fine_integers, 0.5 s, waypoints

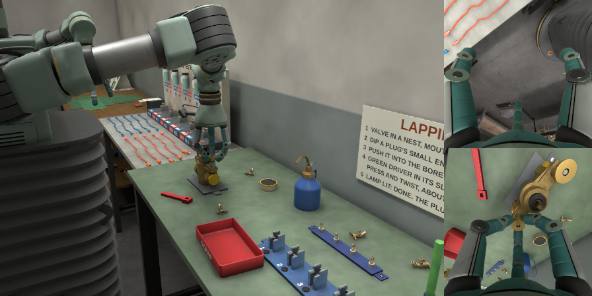R 498 -52 108, 0 -1 -100, 99 11 0, 22, tips 0 -18 147, 17 9 147, -16 10 147. L 248 409 221, 0 0 -100, 0 -100 0, 142, tips 0 82 147, 71 -41 147, -71 -41 147. Base. Camera 104 -958 468, 40 86 -32, 90 -43 -3
49825,-5194,10832,20899,23416,-67,2170,0,-1834,14706,1672,921,14729,-1638,985,14736,24778,40942,22133,31397,3,-32,14210,0,8201,14657,7111,-4100,14653,-7109,-4103,14653,0,0,0

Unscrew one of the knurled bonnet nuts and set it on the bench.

49837,-5192,11636,29404,11020,-110,2749,0,-2111,14635,1833,1050,14659,-1822,1037,14670,24794,40949,22125,31406,4,-40,14210,0,8202,14656,7112,-4100,14652,-7109,-4103,14653,0,3,2
